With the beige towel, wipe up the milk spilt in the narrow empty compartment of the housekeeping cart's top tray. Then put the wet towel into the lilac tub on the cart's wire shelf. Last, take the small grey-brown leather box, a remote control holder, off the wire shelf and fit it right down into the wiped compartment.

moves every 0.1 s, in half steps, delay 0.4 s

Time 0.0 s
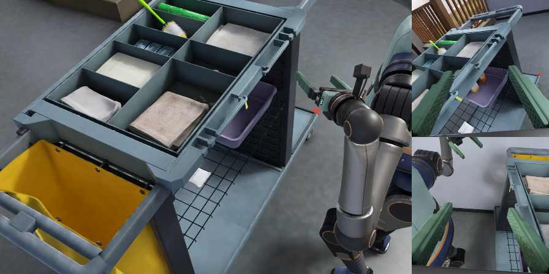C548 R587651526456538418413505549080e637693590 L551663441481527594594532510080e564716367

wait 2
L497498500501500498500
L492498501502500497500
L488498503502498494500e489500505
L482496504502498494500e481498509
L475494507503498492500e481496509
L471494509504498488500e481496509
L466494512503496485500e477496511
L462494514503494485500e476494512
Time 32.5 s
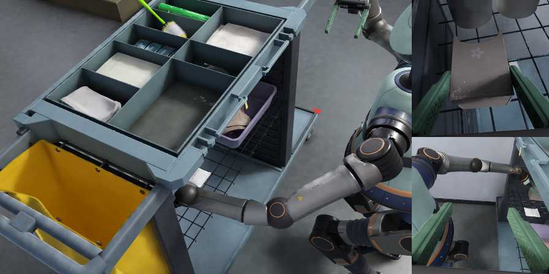C548 R587698526456538418413505549080e638740590 L423794452437563545559500581080e527747399

hold
L500500500500500500486
hold
hold
hold
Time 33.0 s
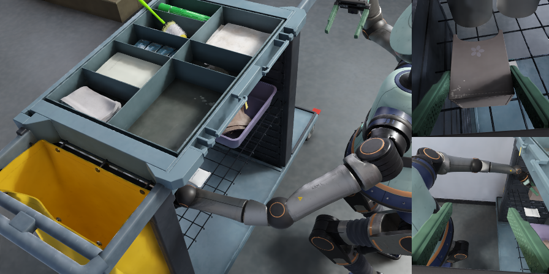C548 R587697526456538418413505549080e638740590 L423795452437563545558500581080e527747400

L500494500500498500500
L503476500500496500500
L506464499500488500500
L514476498500476500500
L521492498500468500500
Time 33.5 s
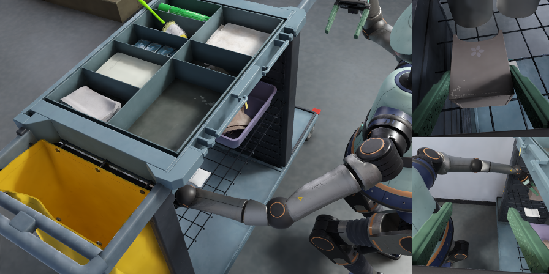C548 R587697526456538418413505549080e638740590 L423795452437563546558500581079e527747400

L522498497502464501500
L521498495502464501500
L521500498502464501500
L521498498502462501500
L522498497500462500500
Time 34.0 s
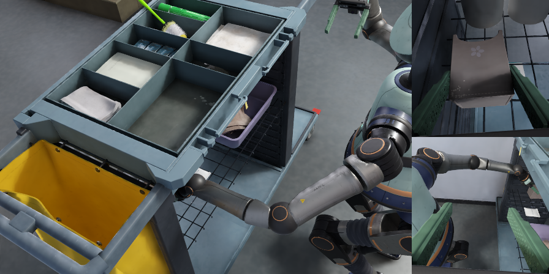C548 R587697526456538418413505549080e638740590 L427790452431564534545500590079e529744394

L522498497500464500500
L524498498502464501500
L525498496502464501500
L525500496500464500500e489502532
L525500496499462502500e487496535
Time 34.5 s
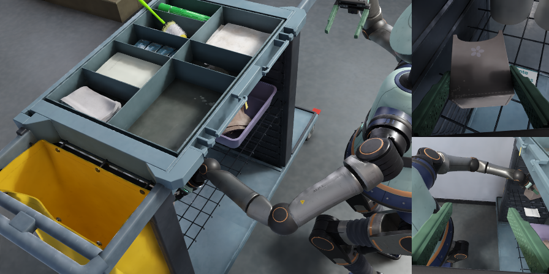C548 R587697526456538418413505549080e638740590 L433790450423563506508500600079e529747395

L527498497499462502500e487492538
L530498497500464500500e487490538
L528498496500464500500e486490542
L528500496500464500500e486486542
L530498497500464500500e488486543
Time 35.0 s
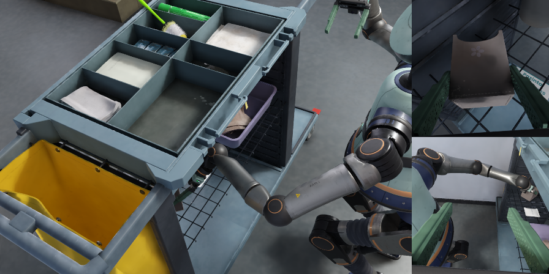C548 R587697526456538418413505549080e637740591 L439790449424563482477500597079e527749403

L530498497500464500500e491490546
L528500499500464500500e492488548
L528498499500464500500e494484545
L531498498500464500500e493484550
L531498498500464500500e497486548
